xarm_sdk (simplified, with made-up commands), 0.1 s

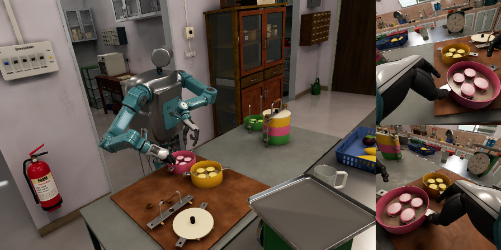R 399 -441 98, 1 50 -87, 100 -3 0, 24, tips 15 20 124, 15 74 125, 6 43 74. L 403 -239 100, -1 -50 -87, -100 3 0, 23, tips 15 -20 124, 15 -74 125, 6 -43 74. Base. Camera 1061 -1262 714, -50 78 -38, 86 50 -11
right.set_servo_cartesian([399.5, -441.2, 98.3, 179.9, -30.0, 88.6])
right.set_gripper_position(212)
right.move_thumb(15.2, 19.8, 123.8)
right.move_index(15.3, 74.0, 125.3)
right.move_middle(6.2, 43.5, 73.7)
left.set_servo_cartesian([402.6, -239.0, 99.5, 180.0, -29.8, -91.6])
left.set_gripper_position(207)
left.move_thumb(15.0, -20.0, 124.0)
left.move_index(15.1, -73.7, 124.9)
left.move_middle(6.1, -43.0, 74.0)
base.move(0.0, 0.0, 0.0)

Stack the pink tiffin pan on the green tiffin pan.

right.set_servo_cartesian([399.4, -441.1, 81.3, 179.9, -30.1, 89.1])
right.set_gripper_position(215)
right.move_thumb(15.3, 19.7, 123.8)
right.move_index(15.2, 73.9, 125.3)
right.move_middle(6.2, 43.4, 73.2)
left.set_servo_cartesian([402.3, -237.7, 81.5, 180.0, -29.9, -91.6])
left.move_thumb(15.1, -19.8, 124.0)
left.move_index(15.1, -74.2, 124.9)
left.move_middle(6.1, -43.1, 74.2)
base.move(0.0, -0.1, 0.0)
